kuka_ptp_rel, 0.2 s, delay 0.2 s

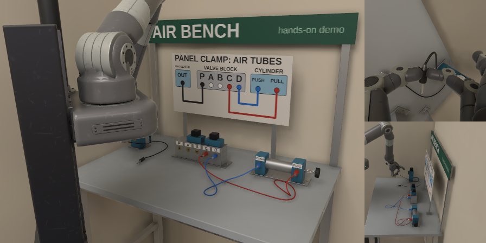R joints -49 54 30 119 39 -22 -56, 164 561 116, -1 48 -87, 2 87 48, 6, tips 0 -17 157, 30 94 176, 0 12 160, -30 94 176. Torso joints 968. Base. Camera -45 -841 577, 32 91 -28, 94 -34 -3

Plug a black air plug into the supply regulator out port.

PTP_REL {A1 5.19, A2 5.02, A3 2.92, A4 -3.07, A5 -11.63, A6 4.87, A7 -6.36}
GRIP(0.0)
